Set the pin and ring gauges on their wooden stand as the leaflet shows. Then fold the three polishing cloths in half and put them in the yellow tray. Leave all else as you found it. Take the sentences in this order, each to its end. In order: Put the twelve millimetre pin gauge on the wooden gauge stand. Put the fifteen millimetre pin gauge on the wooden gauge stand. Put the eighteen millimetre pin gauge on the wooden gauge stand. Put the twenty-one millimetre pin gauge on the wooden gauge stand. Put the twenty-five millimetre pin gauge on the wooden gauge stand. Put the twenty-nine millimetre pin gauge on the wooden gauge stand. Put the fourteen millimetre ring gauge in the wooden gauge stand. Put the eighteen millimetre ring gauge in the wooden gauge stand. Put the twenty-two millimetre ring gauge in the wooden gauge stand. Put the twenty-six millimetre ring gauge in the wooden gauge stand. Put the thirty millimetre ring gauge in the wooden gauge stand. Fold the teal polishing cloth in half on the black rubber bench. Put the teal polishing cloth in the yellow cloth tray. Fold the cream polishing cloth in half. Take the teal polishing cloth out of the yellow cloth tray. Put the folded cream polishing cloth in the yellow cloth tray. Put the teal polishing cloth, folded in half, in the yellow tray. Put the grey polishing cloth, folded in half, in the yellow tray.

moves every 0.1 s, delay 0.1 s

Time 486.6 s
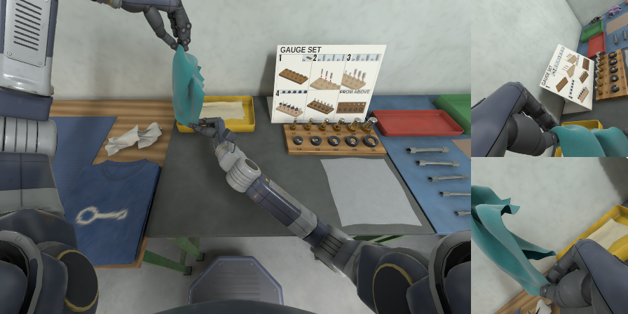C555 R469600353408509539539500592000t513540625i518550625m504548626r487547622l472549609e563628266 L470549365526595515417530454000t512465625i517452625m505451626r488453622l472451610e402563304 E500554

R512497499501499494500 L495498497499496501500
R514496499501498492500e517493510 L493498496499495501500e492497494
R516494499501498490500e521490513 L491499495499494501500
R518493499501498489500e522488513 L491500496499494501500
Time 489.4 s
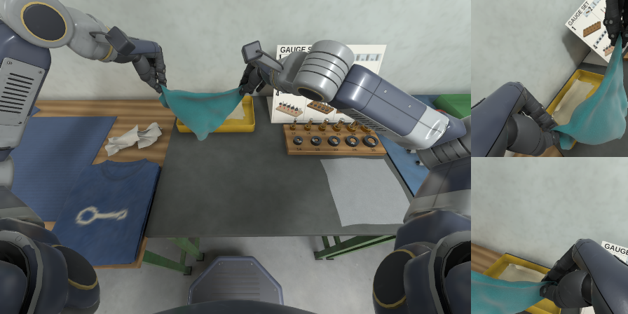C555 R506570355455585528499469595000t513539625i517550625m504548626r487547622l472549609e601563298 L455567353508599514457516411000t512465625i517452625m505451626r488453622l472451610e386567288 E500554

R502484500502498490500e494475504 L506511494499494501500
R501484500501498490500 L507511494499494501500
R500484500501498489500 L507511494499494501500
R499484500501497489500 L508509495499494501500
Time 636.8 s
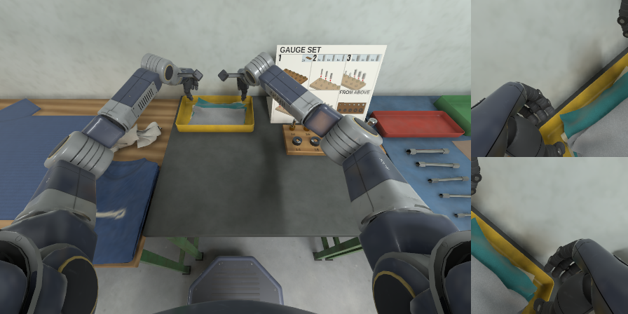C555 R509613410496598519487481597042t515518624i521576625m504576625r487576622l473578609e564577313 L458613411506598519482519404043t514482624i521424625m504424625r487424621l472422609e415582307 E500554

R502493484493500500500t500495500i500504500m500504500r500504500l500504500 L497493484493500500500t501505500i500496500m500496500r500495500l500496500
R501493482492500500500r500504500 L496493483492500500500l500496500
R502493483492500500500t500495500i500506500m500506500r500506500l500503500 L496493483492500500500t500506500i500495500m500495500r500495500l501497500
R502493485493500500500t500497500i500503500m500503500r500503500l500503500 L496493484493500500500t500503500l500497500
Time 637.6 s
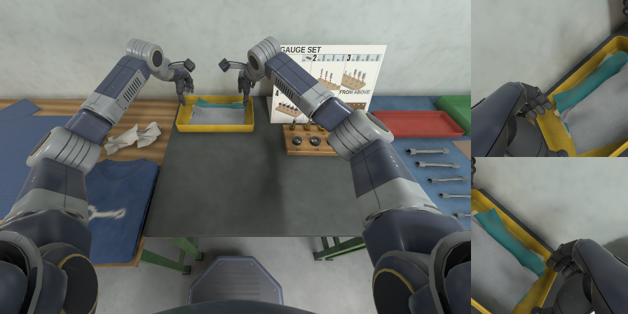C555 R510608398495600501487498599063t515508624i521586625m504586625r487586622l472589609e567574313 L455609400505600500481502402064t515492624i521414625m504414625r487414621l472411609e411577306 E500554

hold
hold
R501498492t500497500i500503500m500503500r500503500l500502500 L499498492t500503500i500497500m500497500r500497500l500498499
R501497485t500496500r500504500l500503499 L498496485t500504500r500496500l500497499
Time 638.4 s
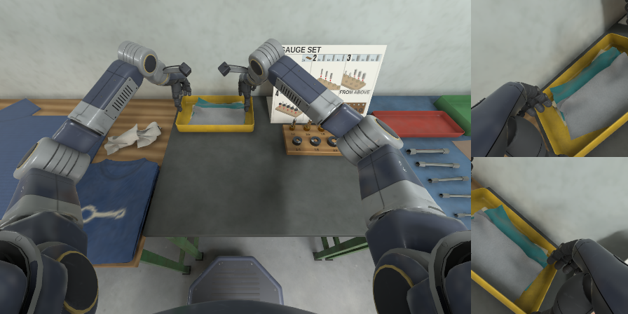C555 R510607388495600501487499599075t515502624i521592625m504592625r487592622l472594608e573576311 L453607389505600501481502402075t515498624i521408625m504408625r487408621l473408608e405580302 E500554

R502494467t500494500i500506500m500506500r500506500l500505498 L495494467t500506500i500495500m500494500r500494500l500494497e484505484
R502495467t500497500i500503500m500503500r500503500l500503499 L496495467t500503500m500497500r500497500e485505484
R503495467t500495500i500505500m500505500r500505500l500504498 L495496467499500500500t500505500i500494500m500495500r500495500l500495498e486505484
R505496467 L494496467i500496500e487506483
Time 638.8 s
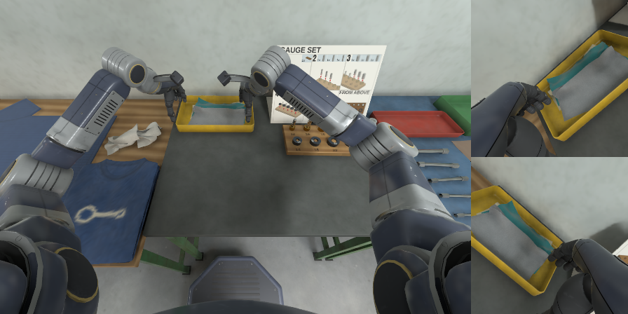C555 R510604374495600501487498599086t515496624i521598625m504597625r487598622l472598605e580578308 L451605376505600501481502402086t515504624i521403625m504403625r487402622l473405607e397583294 E500554

R506497467t500495500i500505500m500506500r500506500l500504498 L494497467t500505499i500496500m500494500r500494500l499493497e488507482
R506498467 L494498467m500496500r500496500e489507481
R507500467t501495499i500504499m501505500r500505500l499506497 L494499467t500505499i500496499m500495500r500495500l499495497e490508480
R507500467 L493499467e490508479
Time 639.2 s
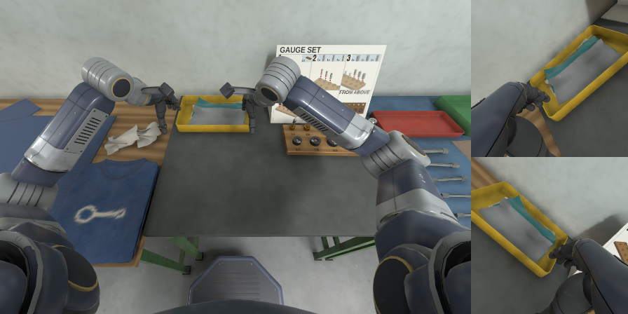C555 R512604360494600501487498599096t515491624i522603625m503603625r487604622l472602604e586581304 L447604361505600500482501402096t515509624i521397625m504397625r487396622l472398604e391587285 E500554

R507499467m500502500 L493500467l500498499e491508479
R507499467t500499500 L494500468e492507479
R507500469 L494499469
R506500472 L494499472
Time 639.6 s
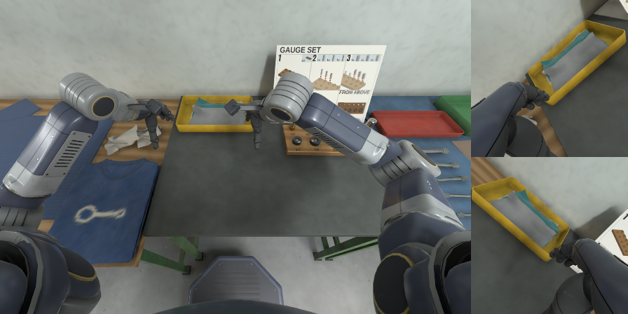C555 R515604346494600501487498599096t515487623i522605624m504606625r487607622l472604602e591584300 L444604348505600500482501402096t515512623i522395624m504394625r487393622l472395602e387590275 E500554

R505500477 L496499478
R503500484 L497499484
R502500492 L498500491
R501499497
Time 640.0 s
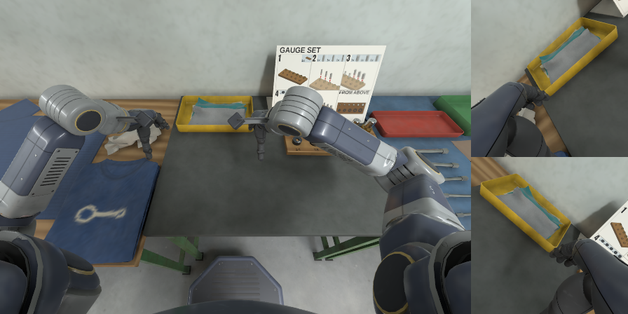C555 R517604337494600501487499599096t515488623i522605624m504606625r487607622l472604602e593586297 L442604339505600500482501402096t515512623i522395624m504394625r487393622l472395602e385593268 E500554

hold
L501499499
hold
hold
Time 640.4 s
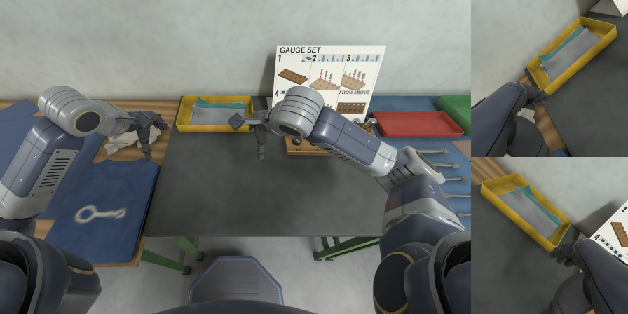C555 R517604337494600500487499599096t515488623i522605624m504606625r487607622l472604602e593586297 L442604339505600500481501402096t515512623i522395624m504394625r487393622l472395602e385593267 E500554

hold
R501500499
hold
hold
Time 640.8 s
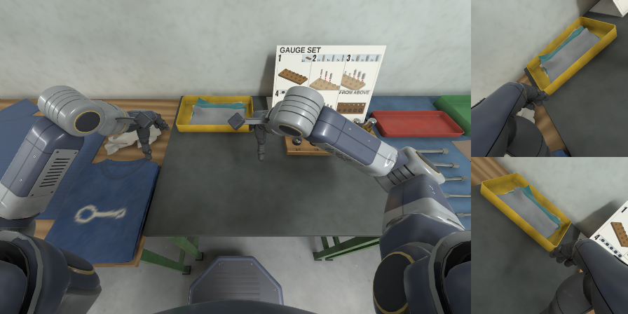C555 R517604337495600500487499599096t515488623i522605624m504606625r487607622l472604602e593586297 L442604339505600500481501402096t515512623i522395624m504394625r487393622l472395602e385593267 E500554

hold
hold
hold
hold
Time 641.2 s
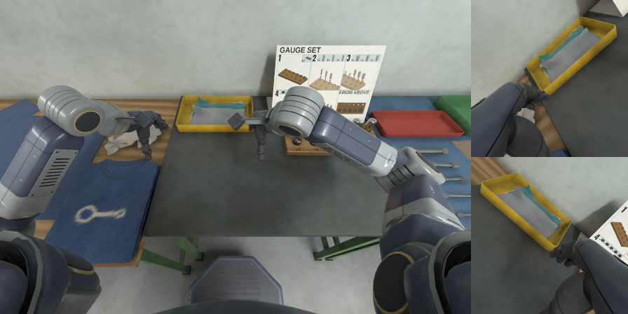C555 R517604337495600500487499599096t515488623i522605624m504606625r487607622l472604602e593586297 L442604339505600500481501402096t515512623i522395624m504394625r487393622l472395602e385593267 E500554

done
